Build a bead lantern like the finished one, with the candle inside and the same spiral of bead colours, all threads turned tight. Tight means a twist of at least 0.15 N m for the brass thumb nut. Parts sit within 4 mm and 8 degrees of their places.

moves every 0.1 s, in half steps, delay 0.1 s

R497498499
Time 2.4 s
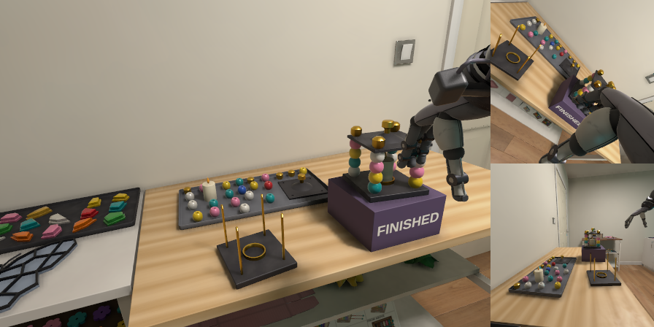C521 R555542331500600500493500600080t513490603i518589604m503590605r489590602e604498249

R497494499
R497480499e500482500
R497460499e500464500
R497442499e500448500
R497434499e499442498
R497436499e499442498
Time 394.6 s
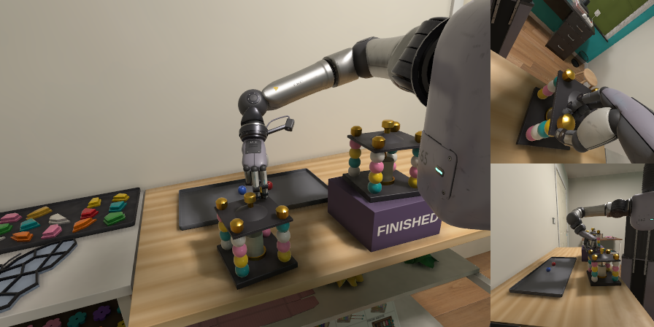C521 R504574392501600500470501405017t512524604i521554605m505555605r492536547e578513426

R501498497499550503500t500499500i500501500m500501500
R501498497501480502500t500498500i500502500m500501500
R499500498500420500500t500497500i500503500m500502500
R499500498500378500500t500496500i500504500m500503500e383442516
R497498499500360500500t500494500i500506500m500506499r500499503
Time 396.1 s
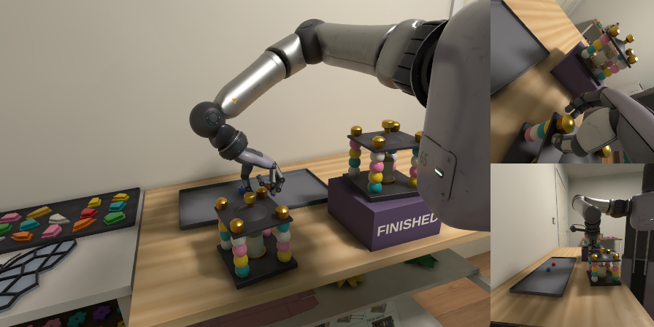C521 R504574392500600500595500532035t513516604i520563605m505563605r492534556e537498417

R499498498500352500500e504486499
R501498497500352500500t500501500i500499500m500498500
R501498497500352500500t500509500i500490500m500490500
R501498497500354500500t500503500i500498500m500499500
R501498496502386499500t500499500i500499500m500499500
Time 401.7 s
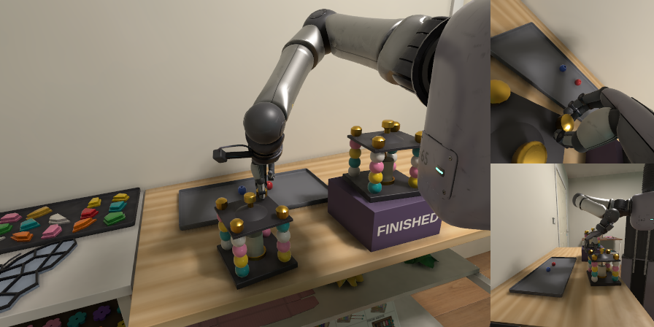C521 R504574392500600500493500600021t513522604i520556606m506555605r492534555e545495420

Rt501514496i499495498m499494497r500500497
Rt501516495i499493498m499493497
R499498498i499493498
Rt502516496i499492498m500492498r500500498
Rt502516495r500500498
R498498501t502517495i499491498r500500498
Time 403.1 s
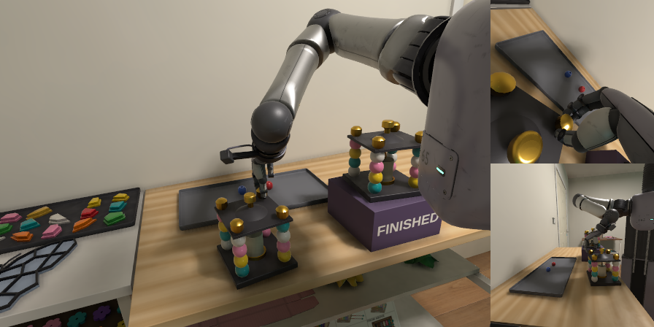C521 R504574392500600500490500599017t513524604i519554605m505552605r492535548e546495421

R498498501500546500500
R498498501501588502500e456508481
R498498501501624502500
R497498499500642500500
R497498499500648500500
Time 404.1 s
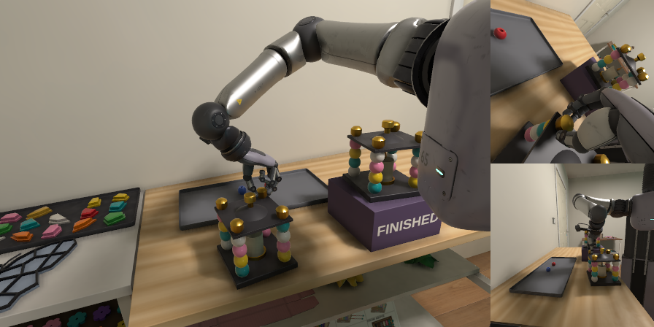C521 R504574392500600500599500515017t510523604i519553605m505553605r492536547e539499418

R500498500500650500500
R501498502499652498500
R501498502499652498500
R501498502499652498500
R503498501500650500500
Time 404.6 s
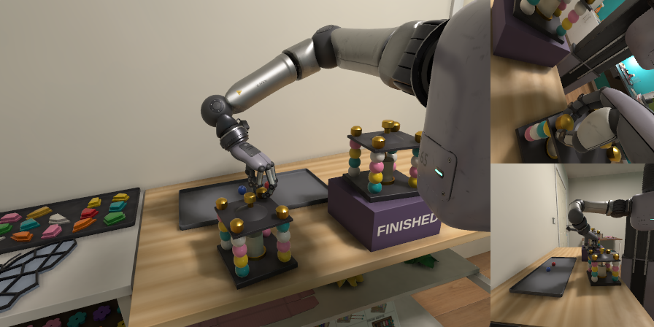C521 R503574392500600500562500422017t511525604i519555605m505554605r492536547e555504425

R503498501500650500500t506518494i499491498m499491496
R504498499500650500500
R504498499498650501500t505515495i499491498
R503498497496612501500t501507498i499495499m500496499
R501498497496558501500t499499500i500500499m501500500
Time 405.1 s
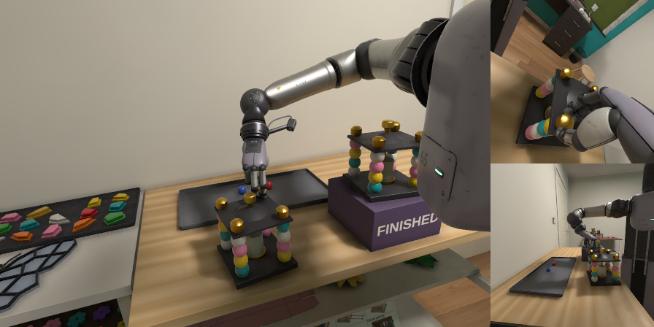C521 R503574392500600501473501404017t513525604i520556605m504554605r492536547e578513426

R501498497498484501500t499498500i500501500m501502500
R501500497499422498500t500497500i500503500m501503500
R499500498499380498500t500496500i500504500m500504500
R499498498500360500500t500493500i500507500m500507500r500499503e362438503
R499498496498354501500t501494500i500504500m500506500r500499504
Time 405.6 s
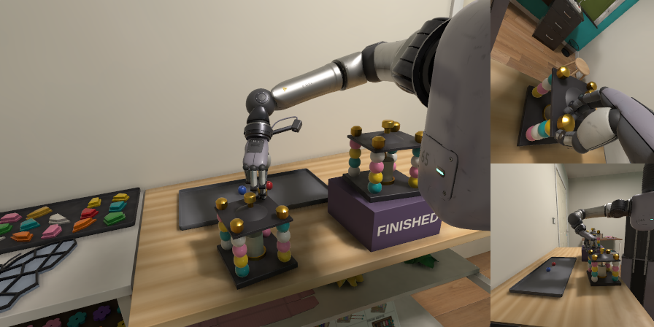C521 R504574392501600500492500400026t511521604i520560605m505559605r492536547e569509427

R498496494498352501500m500504500r500500505
R498498494498352501500m500501500r500499505
R499498496500352500500r500499504
R499498498500352500500r500499503
R499498498499352498500
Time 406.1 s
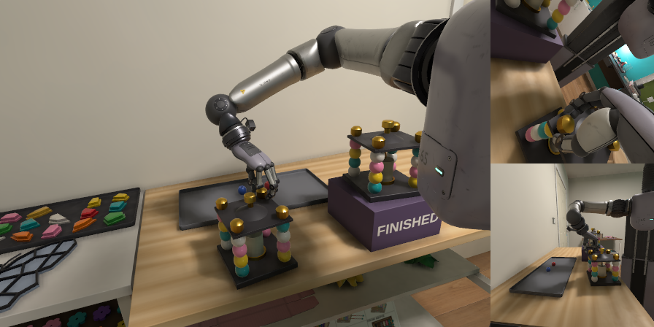C521 R504574392500600500582500443035t512516604i520563605m505564605r492534554e545501422

R499498498499352498500r500500501e442482471
R501498497499352498500r500500501
R499498498500352500500
R499498498500352500500
R501498497500352500500
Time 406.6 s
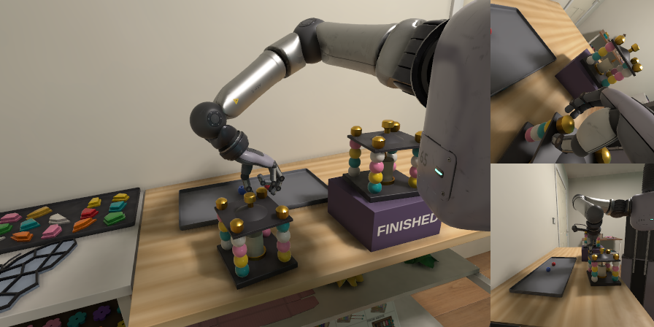C521 R503574392500600500591500543035t512516604i520563605m505564605r492534555e536498417

R501498497500352500500t500501500i500499500m500498500e521486508
R501498497500352500500t500509500i500490500m500490500
R501498497500354500500t501503500i500498500m500498500
R501496496502386499500t500499500i500499500m500499500
R501496496502430499500t500499500i500497500m500497500
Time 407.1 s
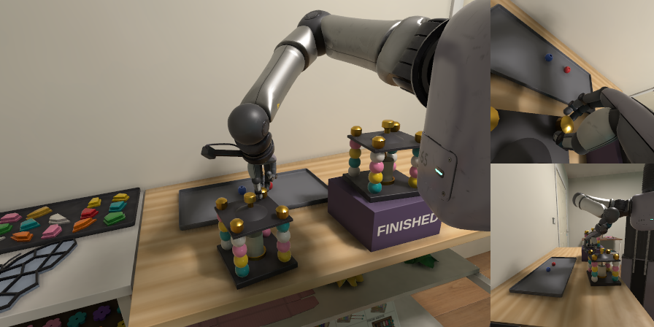C521 R503574392500600500509500600026t513519604i520558605m505559605r492534555e544495420

Rt500508499i500494499m500494499r500500499
Rt501516496i499491498m500491497r500500497
Rt500500501i500499500m500499500r500500499
Rt500502500i500499500m500499500r500500501
R499500498501504502500t501509498i500495499m500496499r500501500
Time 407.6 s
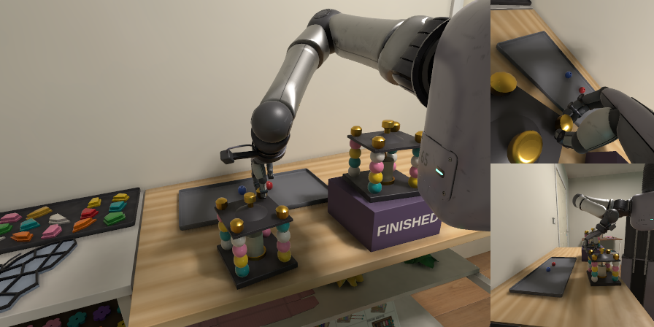C521 R504574392500600501488499599020t512521604i519555605m505554605r492534554e546495421

R499500498500510500500t502518494i499491497m499492497r500500498
R499500498500528500500t502519494
R500500500500568500500t502519494i499490497m499491497r500500498
R500500500500606500500r500500498
R500500500500632500500m500492497r500500498e451514480
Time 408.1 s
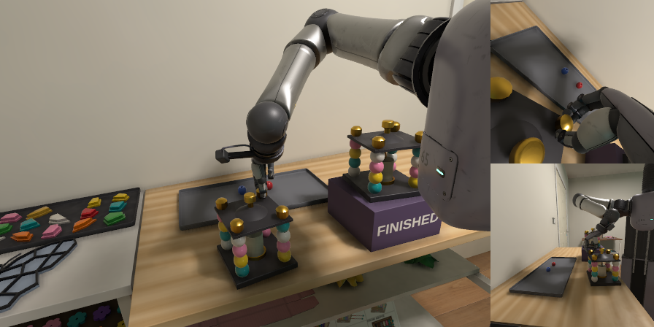C521 R504574392500600500503500600017t512523604i520553605m505552604r492534552e544495419

R499500498500642500500t504519494r500500498
R499500498500646500500
R499500498502646499500i498492498r500500498
R497498499502648499500
R498498501502648499500
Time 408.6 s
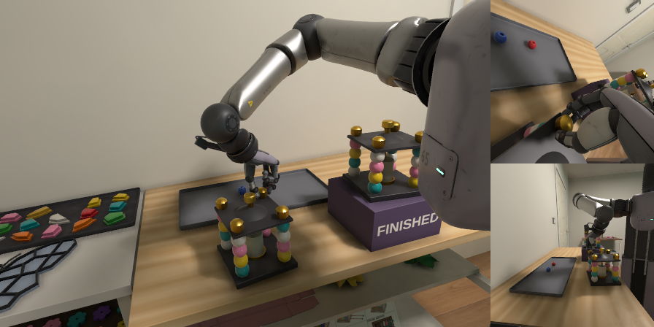C521 R504574392500600500583500555017t511523604i520553605m505552605r492534550e537498417

R498500501500648500500t505518494r500501498
R500500500500648500500e559526531
R501500502500648500500t505517495m500493497
R501500502500648500500r500501499
R501500502500648500500
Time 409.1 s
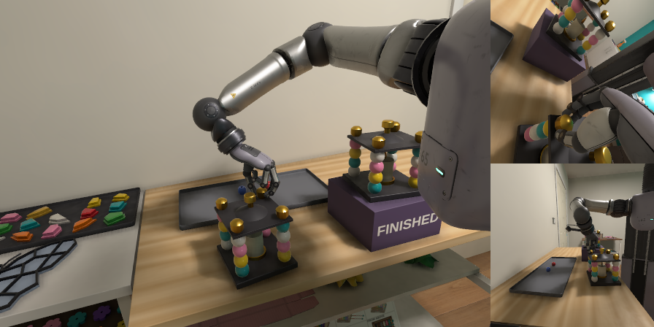C521 R503574392500600500585500448017t512523604i520553605m505553605r492535547e548503423

R501500502500648500500t504516495
R501500502500648500500
R501500502500648500500
R503500501500648500500
R502500499498632501500t503510497i499494498m500495498
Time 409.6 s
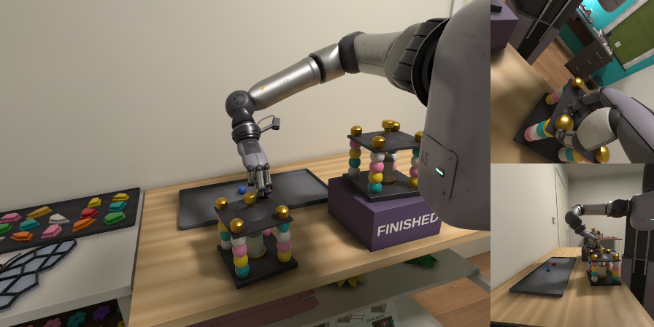C521 R503574392500600500499500400017t512524604i520554606m505553605r492536546e573511427

R502498499t501502500i500498500m500498500
R502498499498522501500t500499500i500501500m500501500
R502500499500452500500t500497500i500502500m500502500
R500502500500400500500t500496500i500503500m500503500
R497500499500370500500t500494500i500506500m500505500r500500501e371440505
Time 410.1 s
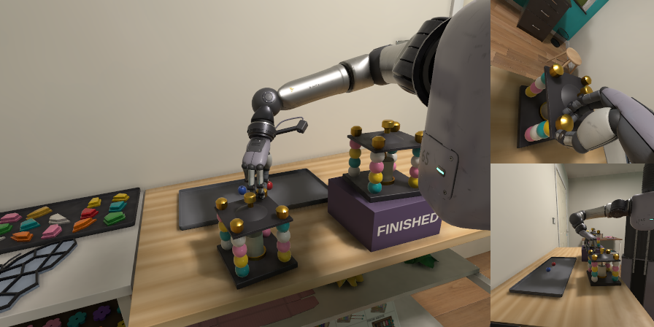C521 R504574392500600500470500405022t511522604i520557606m505556605r492536546e576512426

R497498499500358500500t501494500i500507499m500507499r500499504
R499496496498354501500i500505499m501507499
R500498494498354501500m501503500r500499504
R499498496497354499500r500499505
R499498496500356500500e407478468
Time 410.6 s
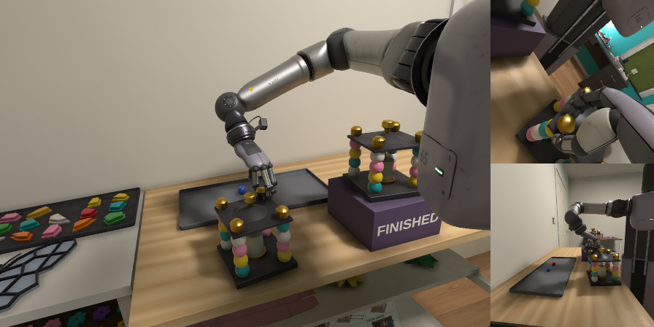C521 R504574392500600500564500423035t512516604i520564605m505564605r492535551e550503423

R499498498500356500500r500499504
R501498497500356500500
R501498497500354500500r500500501
R499498498502354499500
R499498498502354499500e481486487
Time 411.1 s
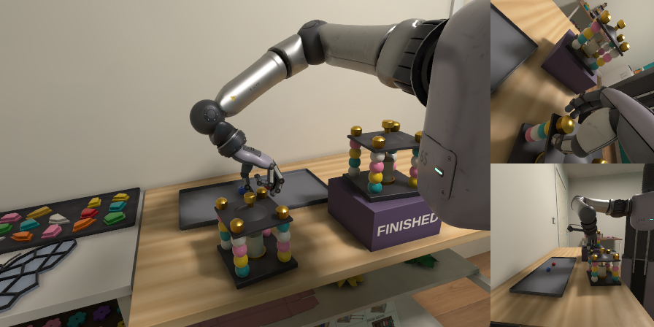C521 R504574392500600500600500504036t512515604i520564605m506564605r492534556e539499418

R499498498502356499500
R501498497500356500500
R501498497500356500500
R501498497499356498500
R501498496500368500500
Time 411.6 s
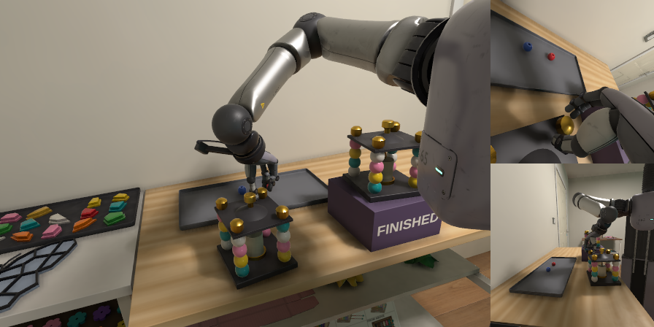C521 R503574392500600500539500592036t512515604i520564605m506564605r492534555e540495418

R501496496502410499500
R501498496502452499500
R499498496
R497500497500496500500
hold
